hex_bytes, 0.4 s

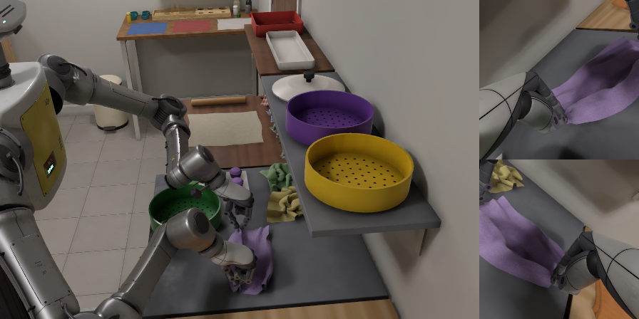R -24 884 823, 0 100 0, 99 0 12, 0, tips 17 42 133, 18 57 134, 7 49 68, -12 47 60. L -25 885 1041, 0 100 0, -100 0 9, 0, tips 17 -43 133, 18 -59 134, 7 -49 68, -11 -46 60. Base. Camera 919, -1 54 84, 100 3 0

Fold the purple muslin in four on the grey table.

80484F7C4800800800FFF8008008008067E87F98008008008008008008007DD7C4800800800FEB7F27F68038058117F9800800800800800800800800800
